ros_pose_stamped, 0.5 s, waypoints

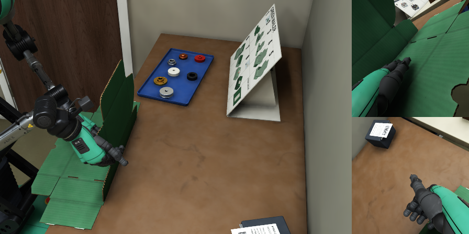R 570 -121 957, 33 78 -53, 47 -62 -63, 0, tips 55 104 74, 21 57 125, 4 57 125, -12 57 121, -32 54 108. L 384 34 741, 24 -14 -96, -83 48 -27, 30, tips 56 -104 74, 27 -144 97, 4 -155 100, -18 -145 97, -40 -121 88. Base. Camera 887 -799 1656, -17 75 -64, 97 22 0
right_pose: {position: {x: 0.5703, y: -0.1207, z: 0.9567}, orientation: {x: -0.862, y: -0.146, z: -0.260, w: 0.410}}
right_gripper: {position: 0.0000}
right_thumb: {thumb_x: 0.0555, thumb_y: 0.1037, thumb_z: 0.0740}
right_index: {index_x: 0.0213, index_y: 0.0573, index_z: 0.1254}
right_middle: {middle_x: 0.0038, middle_y: 0.0569, middle_z: 0.1255}
right_ring: {ring_x: -0.0124, ring_y: 0.0573, ring_z: 0.1211}
right_little: {little_x: -0.0318, little_y: 0.0535, little_z: 0.1084}
left_pose: {position: {x: 0.3838, y: 0.0339, z: 0.7406}, orientation: {x: -0.495, y: 0.858, z: -0.119, w: 0.070}}
left_gripper: {position: 0.0301}
left_thumb: {thumb_x: 0.0555, thumb_y: -0.1041, thumb_z: 0.0743}
left_index: {index_x: 0.0270, index_y: -0.1437, index_z: 0.0967}
left_middle: {middle_x: 0.0044, middle_y: -0.1547, middle_z: 0.1002}
left_ring: {ring_x: -0.0176, ring_y: -0.1449, ring_z: 0.0973}
left_little: {little_x: -0.0397, little_y: -0.1207, little_z: 0.0880}
base: {forward: 0.0000, left: 0.0000, turn_left: 0.000}

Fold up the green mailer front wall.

right_pose: {position: {x: 0.5117, y: -0.0970, z: 0.9029}, orientation: {x: -0.899, y: -0.069, z: -0.094, w: 0.423}}
right_thumb: {thumb_x: 0.0556, thumb_y: 0.1039, thumb_z: 0.0745}
right_index: {index_x: 0.0204, index_y: 0.0579, index_z: 0.1251}
right_middle: {middle_x: 0.0037, middle_y: 0.0570, middle_z: 0.1252}
right_ring: {ring_x: -0.0127, ring_y: 0.0578, ring_z: 0.1217}
right_little: {little_x: -0.0371, little_y: 0.0632, little_z: 0.1087}
left_pose: {position: {x: 0.3803, y: 0.0350, z: 0.7325}, orientation: {x: -0.497, y: 0.860, z: -0.101, w: 0.057}}
left_gripper: {position: 0.0147}
left_thumb: {thumb_x: 0.0557, thumb_y: -0.1041, thumb_z: 0.0742}
left_index: {index_x: 0.0273, index_y: -0.1410, index_z: 0.0997}
left_middle: {middle_x: 0.0045, middle_y: -0.1444, middle_z: 0.1105}
left_ring: {ring_x: -0.0165, ring_y: -0.1397, ring_z: 0.1031}
left_little: {little_x: -0.0402, little_y: -0.1230, little_z: 0.0849}
base: {forward: 0.0000, left: 0.0002, turn_left: 0.000}
